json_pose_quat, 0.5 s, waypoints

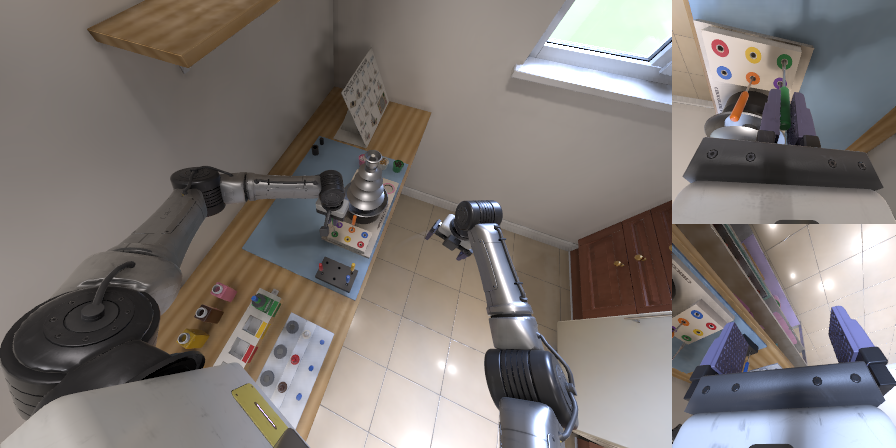R 628 -45 1030, 0 0 -100, 0 -100 0, 94. L 495 292 983, 1 -3 -100, -28 96 -3, 12. Base. Camera 209 41 1663, 36 30 -88, 64 -77 0
{"right": {"position": [0.628, -0.045, 1.030], "rotation": [0.000, 1.000, 0.000, 0.000], "gripper": 0.094}, "left": {"position": [0.495, 0.292, 0.983], "rotation": [0.000, -0.143, 0.990, -0.017], "gripper": 0.012}, "base": [0.000, 0.000, 0.000]}

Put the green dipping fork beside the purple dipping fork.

{"left": {"position": [0.499, 0.294, 0.975], "rotation": [0.001, -0.139, 0.990, -0.016], "gripper": 0.000}}
